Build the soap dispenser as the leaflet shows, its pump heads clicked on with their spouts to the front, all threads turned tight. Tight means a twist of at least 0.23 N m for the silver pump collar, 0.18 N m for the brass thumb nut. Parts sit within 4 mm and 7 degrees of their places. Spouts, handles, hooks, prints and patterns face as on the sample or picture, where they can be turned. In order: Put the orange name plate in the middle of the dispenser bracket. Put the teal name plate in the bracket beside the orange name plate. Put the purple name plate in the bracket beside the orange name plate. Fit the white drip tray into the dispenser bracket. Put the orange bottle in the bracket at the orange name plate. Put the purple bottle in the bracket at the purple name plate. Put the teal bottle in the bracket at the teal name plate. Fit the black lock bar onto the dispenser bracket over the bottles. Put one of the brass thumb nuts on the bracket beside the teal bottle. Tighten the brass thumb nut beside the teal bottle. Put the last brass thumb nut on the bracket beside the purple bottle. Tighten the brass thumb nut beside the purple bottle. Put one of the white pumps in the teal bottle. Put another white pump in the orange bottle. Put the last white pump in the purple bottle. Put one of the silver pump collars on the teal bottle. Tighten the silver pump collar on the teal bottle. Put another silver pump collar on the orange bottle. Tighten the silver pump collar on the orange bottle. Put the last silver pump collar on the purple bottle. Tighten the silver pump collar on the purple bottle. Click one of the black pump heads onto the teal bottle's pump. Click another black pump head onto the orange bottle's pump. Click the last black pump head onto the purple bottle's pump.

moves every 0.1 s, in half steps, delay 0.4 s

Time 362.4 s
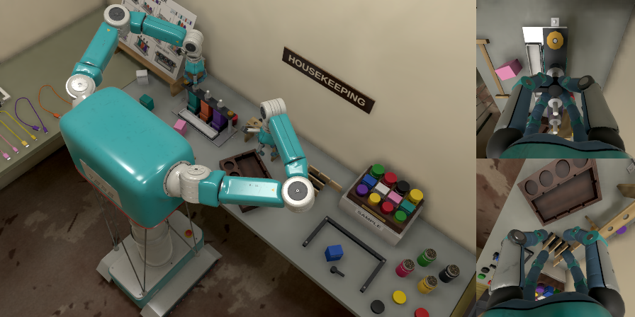C556 R539820476501600500573499568035t500476623i524500623m500524623r476500623e555779406 L469841577500600501494499600015t500514623i514500623m500485623r486500622e398773586

L498526499
L498532499
L498536499
L498540499
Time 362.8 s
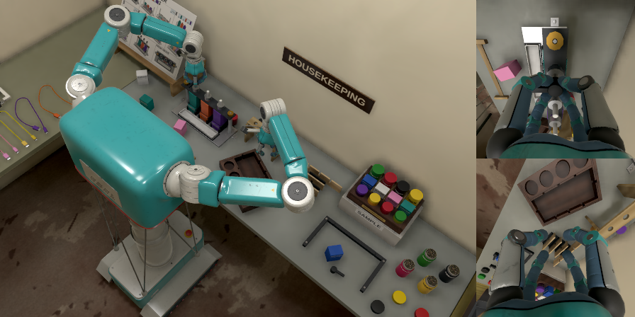C556 R539820476501600500573499568035t500476623i524500623m500524623r476500623e555779406 L469843577500600501494499600014t500514623i514500623m500486623r486500622e398773586

L501500503500500500500
L499500502499500502500
hold
hold
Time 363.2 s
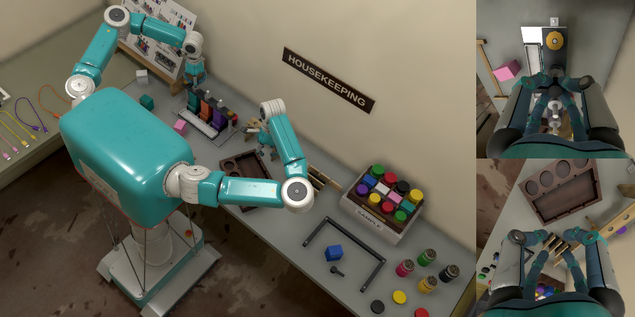C556 R539820476501600500573499568035t500476623i524500623m500524623r476500623e555779406 L469843577501600502494498600014t500514623i514500622m500486623r486500622e398774586

hold
hold
hold
L497500497499502502500
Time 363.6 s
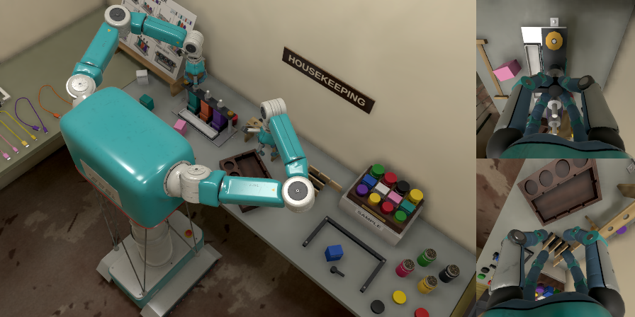C556 R539820476501600500573499568035t500476623i524500623m500524623r476500623e555779406 L469842578500600501494499600014t500513623i514500622m500486623r486500622e398773586

L497496497
hold
Lt500472479i462500467m500539466r535500470
Lt500477485i468500476m500534475r529500479
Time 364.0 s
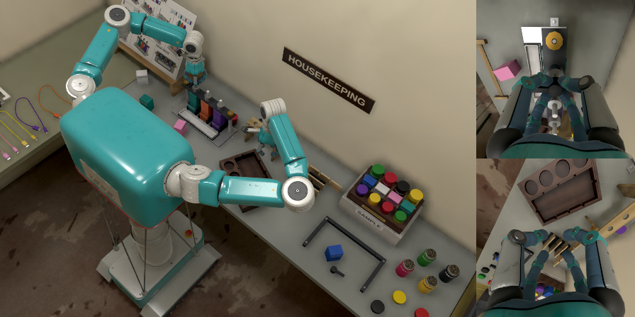C556 R539820476501600500573499568035t500476623i524500623m500524623r476500623e555779406 L469842577500600501495499600014t500514623i514500622m500486623r486500622e398773586

Li468500477m500533476
Lt500482490i475500484m500526484r523500486
Lt500494497i490500496m500510496r509500496
Lt500501500i501500500m500499500r499500500
Lt500502500i502500500m500498500r499500500
Lt500502499i502500499m500497499r498500499
Lt500503499i503500499m500497499r497500499
Lt500503499i503500499m500497499r497500499
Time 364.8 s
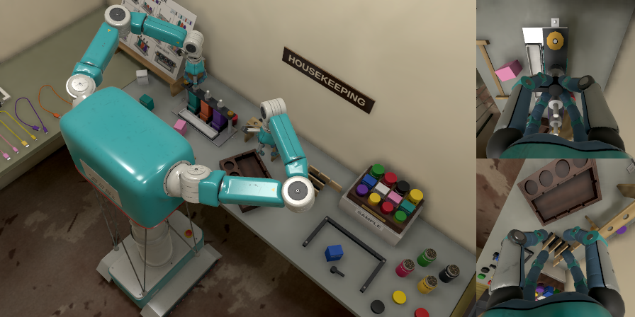C556 R540820476501600500573499568035t500476623i524500623m500524623r476500623e555779406 L469842577499600501495499600020t500517623i517500624m500483624r483500623e398773586

Lt500502500i503500500m500497500
R500500496t500497500i503500500m500503500r498500500 L498496499t500502500r499500500
R508506486 L498486499r499500501
R517512470498502499500t500498500m500502500 L498472499r499500501
R532522446497504501500 L494454498i501500500r499500501
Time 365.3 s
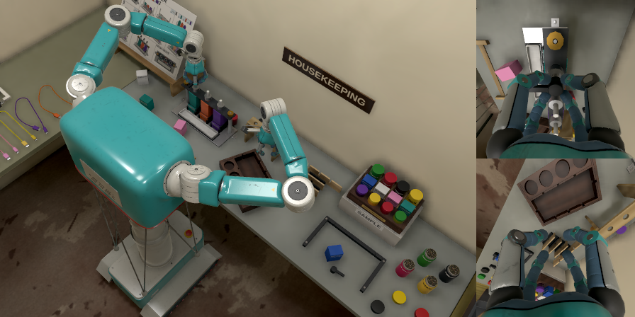C556 R540820476501600500573499568035t500476623i524500623m500524623r476500623e555779406 L469842577499600501495499600026t500519622i520500623m500480623r481500622e398773586

R543530427497504503500 L483440499
R551534413495504502500 L454436500
R555538404495504502500 L422442503500502500500t500504501i504500500m500496500r496500500
R557540403495504502500 L399458506
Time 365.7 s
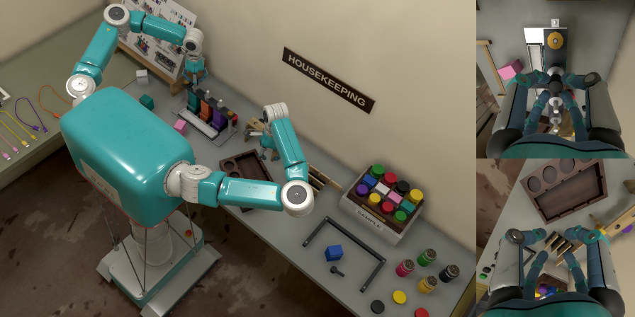C556 R544824470500600499574500567040t500473623i526500623m500526623r474500623e552778399 L468837578499600501495499600028t500520622i520500623m500479623r480500623e397771586

R557540403496506500500 L388474508498502499500m500497500
R559542404496506500500 L385482509
R558540405495506502500 L389484509500502500500
R561540404495504502500 L401484507500502500500
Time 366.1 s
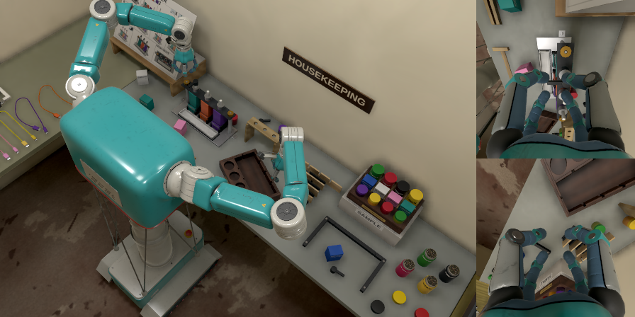C556 R556833449498600495576504565040t500473623i527500623m500526623r474500623e543772381 L453825579500600501496499600032t500523623i523500623m500477623r477500623e381764587

R562542403495504502500 L415486505
R559542404494506499500 L437490503
R559542404494506499500 L460492502
R561542404495504502500 L482494501
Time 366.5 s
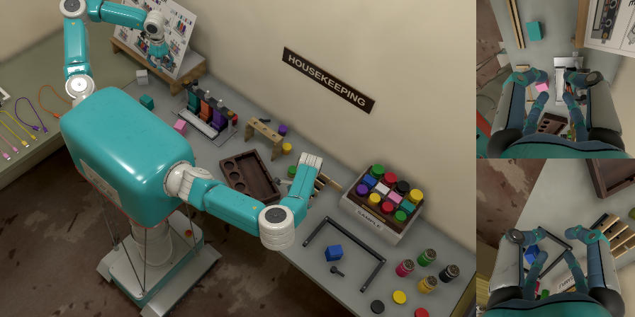C556 R572844425497600491579508561040t500473623i527500623m500526623r474500623e534766373 L427821581501600500497500600035t500524623i524500623m500476623r476500623e356763585

R561544404495504502500 L496496500500502500500
R560546406496506500500
R556548411496506500500
R543560431
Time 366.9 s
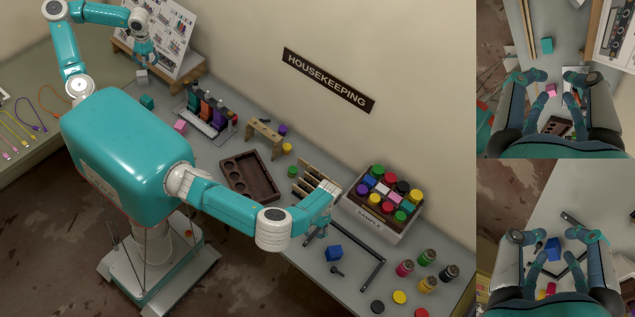C556 R583852405496599487581511558040t500473623i527500623m500526623r474500623e534767373 L419820581500600500497500600035t500524623i524500623m500476623r476500623e346764581

R527568457496502498500
R514558478
R505538493
R499518497
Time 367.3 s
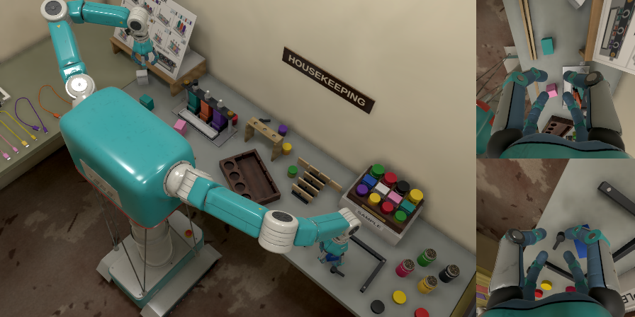C556 R595864386494599484583514555040t500473623i527500623m500526623r474500623e539774374 L419820581501600500498500600035t500524623i524500623m500476623r476500623e346764581

hold
hold
R500496500
hold
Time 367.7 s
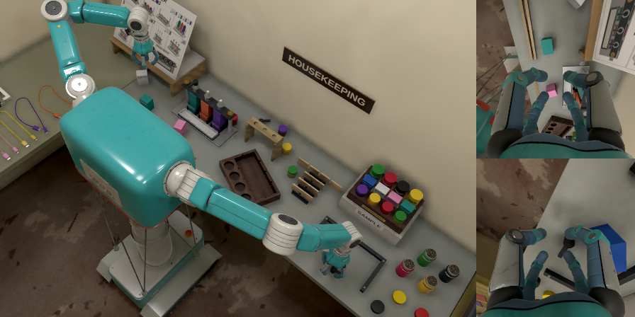C556 R597874383495598483583514554040t500473623i527500623m500526623r474500623e541781376 L419820581501600500498500600035t500524623i524500623m500476623r476500623e346764581

hold
R499510502
R499522502501498503500
R500522500
R500518500500500500500
R498508499
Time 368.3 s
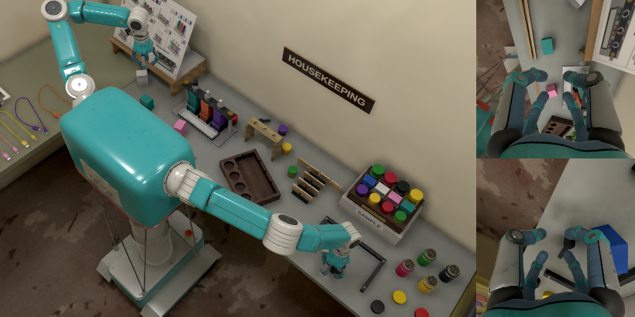C556 R597874383495598483583514554040t500473623i527500623m500526623r474500623e542781376 L419820581501600500498500600035t500524623i524500623m500476623r476500623e346764581

hold
hold
hold
R500500500
